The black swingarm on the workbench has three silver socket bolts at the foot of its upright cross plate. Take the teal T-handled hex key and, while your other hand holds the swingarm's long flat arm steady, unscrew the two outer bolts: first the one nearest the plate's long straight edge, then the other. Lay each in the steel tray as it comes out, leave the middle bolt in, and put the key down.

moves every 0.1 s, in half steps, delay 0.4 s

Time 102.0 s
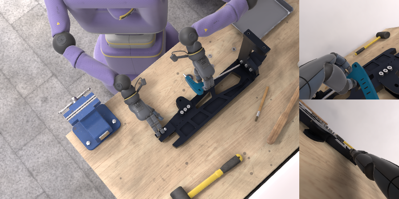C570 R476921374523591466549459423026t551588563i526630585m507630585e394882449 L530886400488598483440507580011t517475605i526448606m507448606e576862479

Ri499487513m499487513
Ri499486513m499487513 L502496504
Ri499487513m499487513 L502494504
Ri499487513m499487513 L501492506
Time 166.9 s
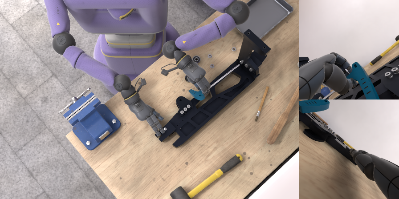C570 R476921374523591466549459423026t551588563i526630584m507630584e394882449 L529895397535582455445557561011t517475605i526448606m507448606e567867466

Ri498486514m498486513 L495476509556520549500
Ri498486514m498486513 L502478508540514538500
Ri498487513m498487513 L512478506521506530500
Ri498487513m498487513 L522472500502496523500
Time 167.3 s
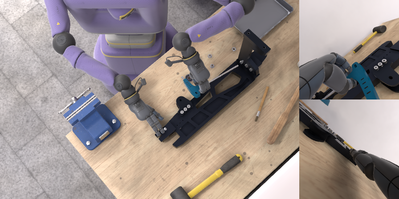C570 R476921374523591466549459423026t551588563i526629585m507629585e394882449 L526891400496600496445501583011t517475605i526448606m507448606e572861472

Ri498487513m498487513 L529468500492490520500
Ri498487513m498487512 L528466498491490518500
Ri498488512m498488512 L521474499493492514500
Ri498488512m498488512 L512486501
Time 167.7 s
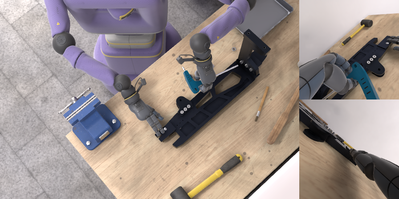C570 R476921374523591465549459423026t551588563i526630585m507630585e394882449 L529886401475597507449480584011t517475605i526448606m507448606e573861475

Ri498488512m498488511 L504496505498498501500
Ri498488512m498488511 L502498504
Ri498488511m498488511 L502496504
Ri498487512m498488512 L500492504
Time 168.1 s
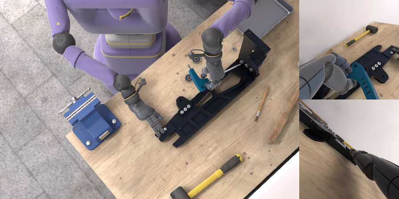C570 R476921374523591465549459423026t551588563i526630585m507630585e394882449 L533882401467594502447479582011t517475605i526448606m507448606e576861479

Ri498487512m498487512 L499488507
Ri498487512m498487512 L499488507
Ri498487512m498487512 L499492503
Ri498487513m498487512 L497498499503500496500
